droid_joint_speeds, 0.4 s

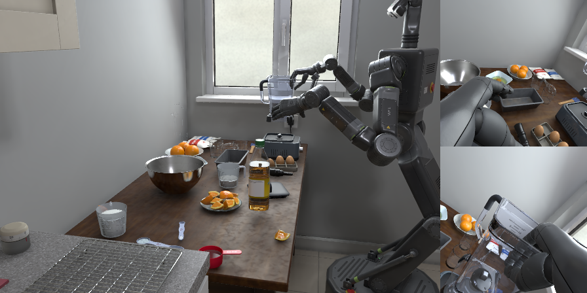R joints 46 21 -27 108 30 -74 16, 567 -89 392, 40 18 -90, 82 38 44, 0, tips 15 39 124, 20 51 125, 3 52 124, -12 55 121, -28 59 108. L joints -21 33 43 133 72 -67 40, 350 342 338, 38 -68 -63, -91 -41 -10, 96, tips 15 12 123, 21 -106 124, 4 -106 125, -13 -107 122, -28 -104 102. Torso joints 390. Base. Camera -473 1813 653, 61 -75 -26, -78 -63 -1

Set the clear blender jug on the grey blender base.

[-0.12, 0.01, -0.02, 0.00, -0.05, 0.12, -0.01, 1.00, 0.000, 0.000, 0.000, 0.000, 0.003, 0.000, 0.000, 0.000, 0.000, 0.000, -0.004, -0.001, 0.000, 0.000, 0.000, 0.00, 0.00, 0.00, 0.00, 0.00, 0.00, 0.00, 0.00, 0.000, 0.000, 0.000, 0.000, 0.000, 0.000, 0.000, 0.000, 0.000, 0.000, 0.000, 0.000, 0.000, 0.000, 0.000, 0.000, 0.000, 0.000, 0.000]
